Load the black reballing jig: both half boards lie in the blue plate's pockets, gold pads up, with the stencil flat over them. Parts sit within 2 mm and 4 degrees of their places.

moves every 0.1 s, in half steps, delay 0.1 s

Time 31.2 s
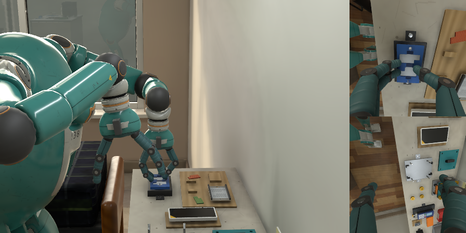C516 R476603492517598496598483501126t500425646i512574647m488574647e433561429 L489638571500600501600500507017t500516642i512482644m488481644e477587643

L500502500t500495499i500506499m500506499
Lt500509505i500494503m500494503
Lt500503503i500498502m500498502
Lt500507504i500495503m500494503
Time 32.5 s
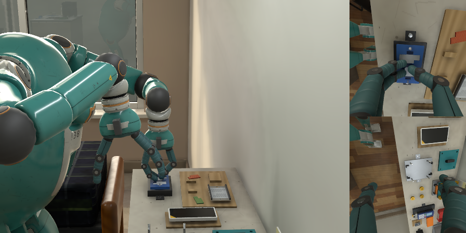C516 R476603492517598496598483501126t500425646i512574647m488574647e433561429 L489638571500600501600500507007t500512643i512488645m488488645e477587643

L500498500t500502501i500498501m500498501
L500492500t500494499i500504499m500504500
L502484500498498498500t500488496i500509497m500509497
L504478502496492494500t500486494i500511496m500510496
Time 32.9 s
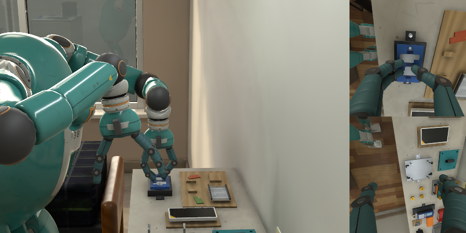C516 R476603492517598496599483501126t500425646i512574647m488574647e433561429 L489637571500600500600500507011t500514644i512486646m488486646e477586643

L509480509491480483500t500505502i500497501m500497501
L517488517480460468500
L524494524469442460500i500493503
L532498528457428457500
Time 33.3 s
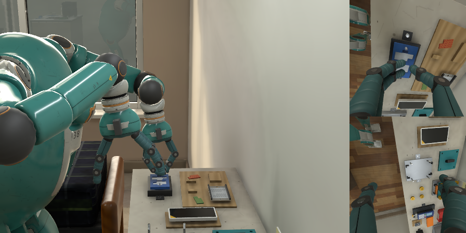C516 R476603492517598497598483501126t500425646i512574647m488574647e433561429 L492634572514599494596488524008t500512644i512488645m488487645e475586649

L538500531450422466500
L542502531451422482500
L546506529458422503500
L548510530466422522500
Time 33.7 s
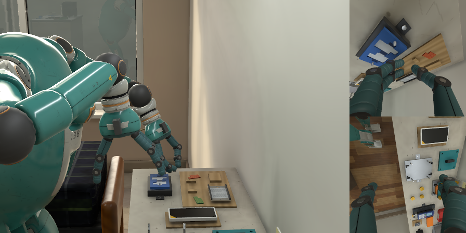C516 R476603492517598497598483501126t500425646i512574647m488574647e433561429 L502633580546587479557490582014t500516645i512485647m488485646e463597663

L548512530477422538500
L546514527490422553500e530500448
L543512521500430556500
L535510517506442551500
